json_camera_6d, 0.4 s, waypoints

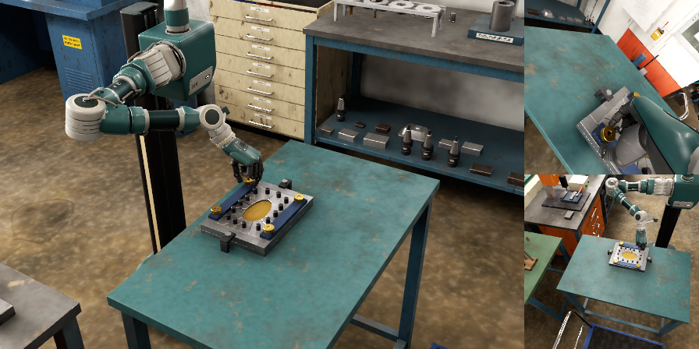R -40 14 1727, 1 85 53, 98 10 -19, 19, tips 15 23 124, 15 71 125, 6 43 74, -10 40 66, -22 39 59. Base. Camera 993, -3 -85 -53
{"arm": {"position": [-0.040, 0.014, 1.727], "rotation": [0.219, -0.515, 0.829, 0.976, 0.103, -0.193], "gripper": 0.019, "thumb": [0.015, 0.023, 0.124], "index": [0.015, 0.071, 0.125], "middle": [0.006, 0.043, 0.074], "ring": [-0.010, 0.040, 0.066], "little": [-0.022, 0.039, 0.059]}, "base": [0.000, 0.000, 0.000]}

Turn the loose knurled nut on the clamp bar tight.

{"arm": {"position": [-0.040, 0.014, 1.726], "rotation": [0.126, -0.535, 0.835, 0.992, 0.045, -0.121], "gripper": 0.019, "thumb": [0.015, 0.024, 0.124], "index": [0.015, 0.071, 0.125], "middle": [0.006, 0.043, 0.075], "ring": [-0.010, 0.040, 0.066], "little": [-0.021, 0.040, 0.058]}, "base": [0.001, 0.000, 0.000]}
